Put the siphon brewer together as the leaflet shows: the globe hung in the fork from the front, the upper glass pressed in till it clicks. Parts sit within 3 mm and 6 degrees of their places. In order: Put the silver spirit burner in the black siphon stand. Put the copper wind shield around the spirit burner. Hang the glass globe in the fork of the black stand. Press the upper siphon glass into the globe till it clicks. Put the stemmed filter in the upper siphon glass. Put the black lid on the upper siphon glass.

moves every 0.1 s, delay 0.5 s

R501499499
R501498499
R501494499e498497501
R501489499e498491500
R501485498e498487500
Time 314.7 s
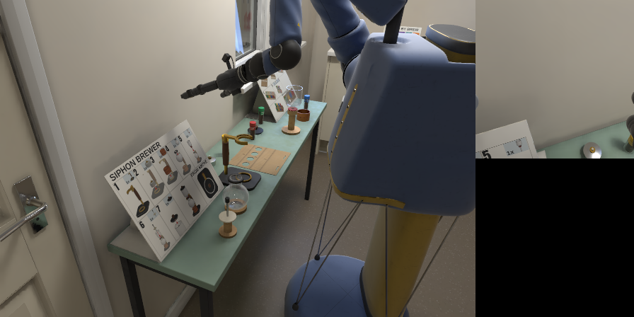C530 R473602546430550551565516574153t500408677i515590678m485590678e538471562

R501481498e498484501
R501477499e499480502
R501473499e500477504
R501473499e500478504
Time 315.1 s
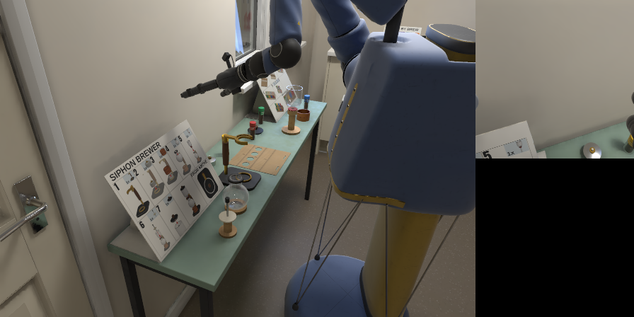C530 R473600546430550551565516574153t500408677i515590678m485590678e538468562

R501475499e500479503
R501477499e499480501
R501477498e498480501
R501477498e498480501
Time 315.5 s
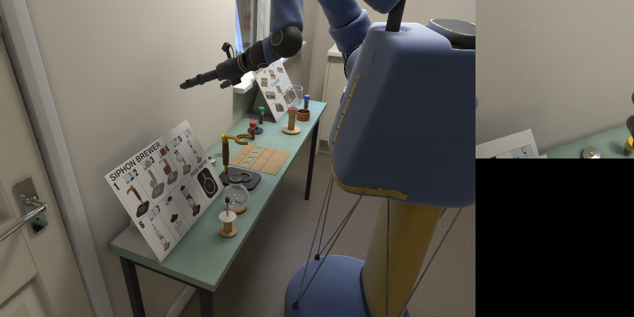C530 R473591546430550551565516574153t500408677i515590678m485590678e539460563

R501479499e498481500
R501478499e498481501
R501478498e498481500
R501478498e498480501
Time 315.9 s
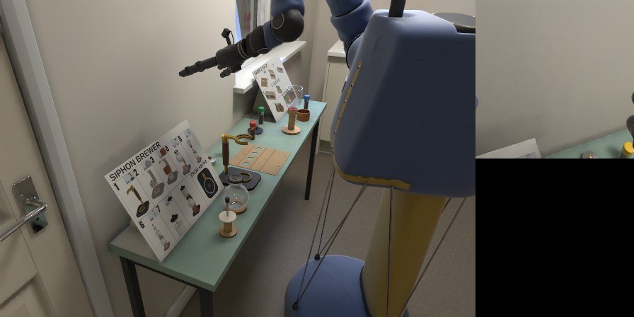C530 R473581546430550551565516574153t500408677i515590678m485590678e539450564

R501479499e498481500
R501478499e498480501
R501478499e497481500
R501478498e497480501
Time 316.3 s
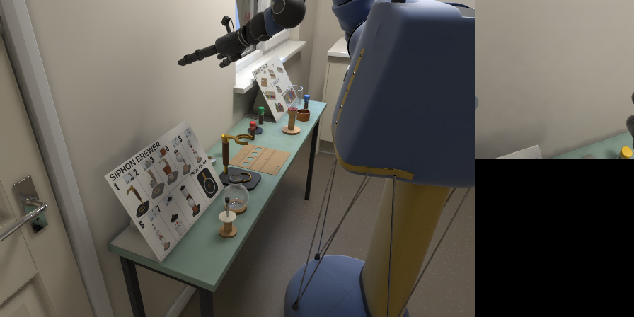C530 R473572546430550551565516574153t500408677i515590678m485590678e539441564

R501478498e498480501
R501478499e498480501
R501477499e498480502
R501478498e498480501
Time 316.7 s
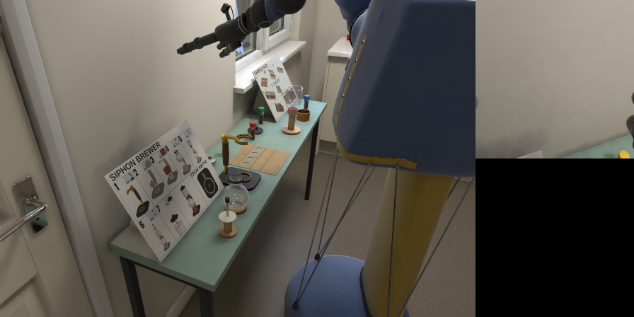C530 R473563546430550551565516574153t500408677i515590678m485590678e539432563

R501478498e498480501
R502477499e498480501
R502477499e498480501
R501477498e498480501
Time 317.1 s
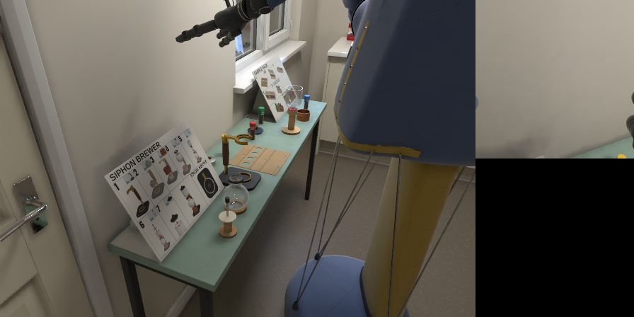C530 R473554546430550551565516574153t500408677i515590678m485590678e539423563

R501480498e496482500
R501484499e494484497
R501489499e495488497
R501493498e497495500
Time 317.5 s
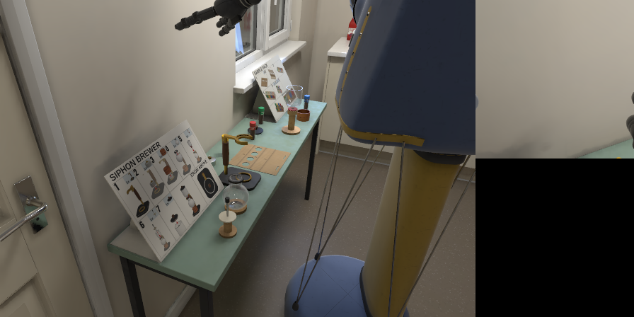C530 R473544546430550551565516574153t500408677i515590678m485590678e539413563

hold
hold
hold
hold
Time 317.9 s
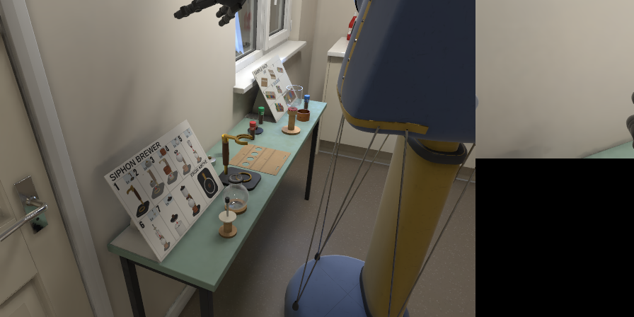C530 R473538546430550551565516574153t500408677i515590678m485590678e538406562

hold
B498500499
B491500497
B481499493
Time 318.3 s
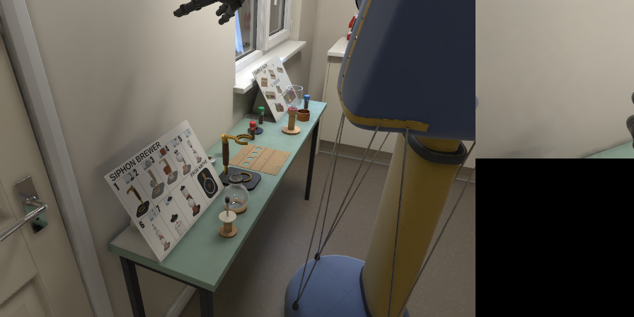C530 R473537546430550551565516574153t500408677i515590678m485590678e538406562

B472499489
B463499485
B454499482
B446499480
B440499477
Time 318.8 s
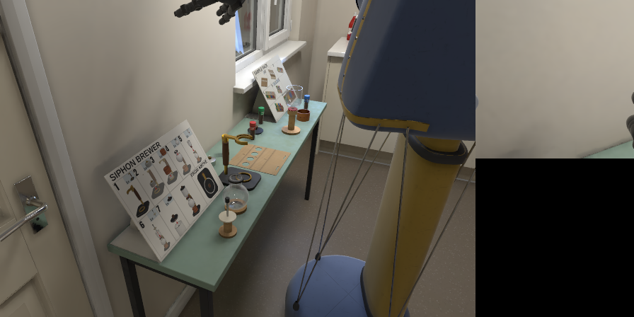C530 R475538547431551551566516573153t500408677i515590678m485590678e543405563

B436499475
B433499474
B430499474
B430499473
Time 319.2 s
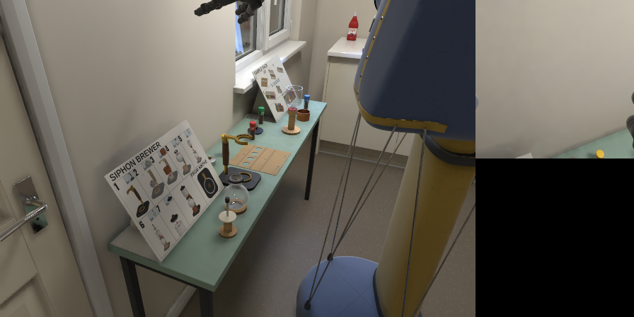C530 R495537552433550554569516570153t500408677i515590678m485590678e565405564

B432499473
B434499475
B438499477
B445499479
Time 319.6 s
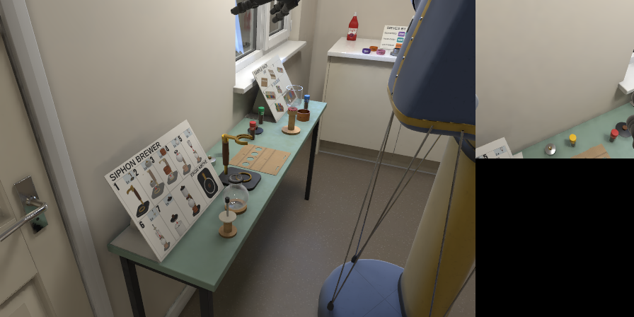C530 R526537557437550559574516565153t500408677i515590678m485590678e597405564

B452499481
R499500499 B459500484
B468500488
B478499492
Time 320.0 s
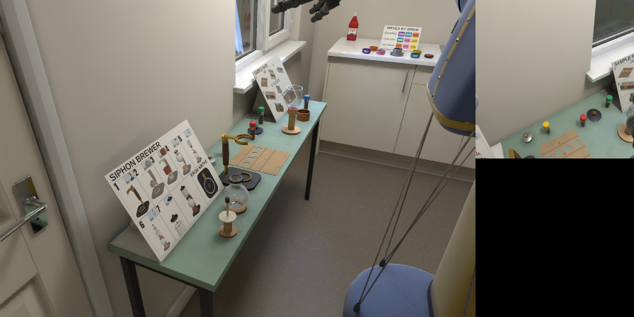C530 R558537560442550564579516559153t500408677i515590678m485590678e628406563

B488499495
hold
hold
hold
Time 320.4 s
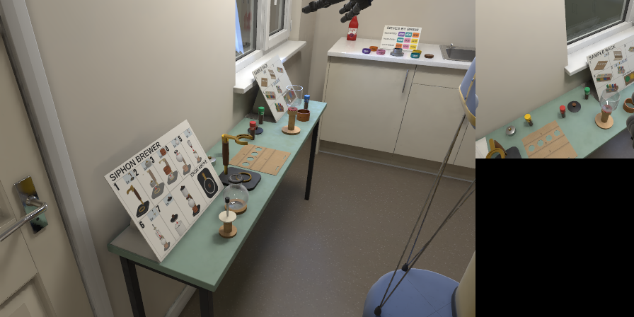C530 R580537561445550567582516555153t500408677i515590678m485590678e648406560

hold
hold
hold
hold
